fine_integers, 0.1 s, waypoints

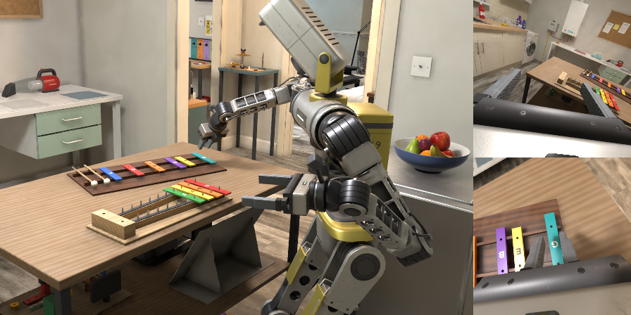R 347 -636 915, 32 -54 -78, -86 -51 0, 28. L 277 340 1091, 91 -42 -7, -41 -91 8, 110. Base. Camera 440 1417 1492, -10 -95 -29, -99 10 4
34687,-63608,91529,23292,-13354,8259,2791,27697,34038,109118,20418,-3629,18697,11000,0,0,0

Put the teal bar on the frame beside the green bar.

34679,-63608,89776,23314,-13306,8262,3175,27701,34039,109116,20418,-3627,18698,11000,-2,9,4
